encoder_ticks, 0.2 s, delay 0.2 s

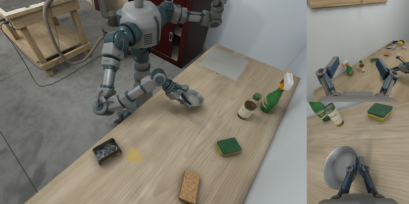R joints 27 49 -21 134 -137 78 49, 493 -219 976, 70 27 -66, 12 -96 -26, 5. L joints 77 40 -19 129 -117 78 20, 463 133 1371, 79 -61 -7, -60 -76 -24, 96. Torso joints 342. Base. Camera 655 -753 1632, -37 51 -77, 80 60 1
2357,2609,1811,3575,487,2941,2605,5,2928,2501,1835,3518,715,2933,2271,96,342,0,0,2048

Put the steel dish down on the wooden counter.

2342,2532,1748,3526,404,2884,2592,0,2928,2501,1835,3518,715,2932,2272,96,342,0,0,2048
